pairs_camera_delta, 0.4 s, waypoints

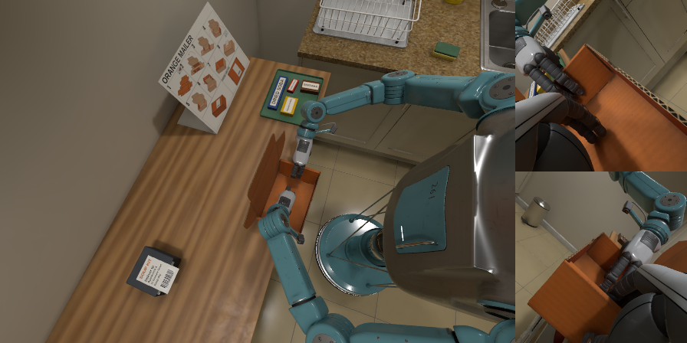R 153 -3 887, -2 58 82, -37 75 -54, 17, tips 16 34 123, 22 66 126, 4 67 125. L 97 128 856, 0 35 94, -37 87 -32, 64, tips 15 -8 124, 21 -86 125, 4 -89 125. Base. Camera 1762, -7 -38 -92

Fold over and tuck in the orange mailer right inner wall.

R: position x=-1 y=-2 z=+1 rotation rx=+0.0 ry=+0.1 rz=+0.0 grip=-15 thumb thumb_x=+1 thumb_y=+17 thumb_z=-7 index index_x=-2 index_y=-19 index_z=-7 middle middle_x=+0 middle_y=-9 middle_z=-3 | L: position x=+1 y=+8 z=+9 rotation rx=+0.3 ry=+0.5 rz=+0.0 grip=+4 thumb thumb_x=+0 thumb_y=+2 thumb_z=+1 index index_x=+0 index_y=-2 index_z=+0 middle middle_x=+0 middle_y=+0 middle_z=+0 | base forward=+0 left=+0 turn_left=+0.0
